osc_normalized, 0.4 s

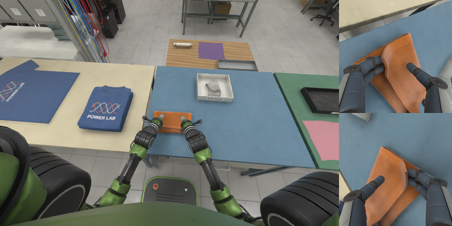R 490 -62 845, 57 1 -82, -67 -57 -47, 47, tips 0 -33 145, 12 31 146, -12 32 146. L 491 111 845, 58 1 -82, 71 -50 50, 48, tips 0 33 145, 12 -32 147, -12 -32 146. Base. Camera 100 6 1601, 52 5 -85, 9 -100 0

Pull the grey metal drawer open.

[-0.054, -0.103, 0.194, -0.068, 0.097, 0.105, 0.26, 0.000, 0.000, 0.000, 0.000, 0.000, 0.000, 0.000, -0.024, 0.001, -0.034, 0.106, 0.193, 0.066, 0.095, -0.087, 0.26, 0.000, -0.006, 0.001, 0.000, 0.000, 0.000, 0.000, 0.020, 0.000, 0.000, 0.000, 0.000]
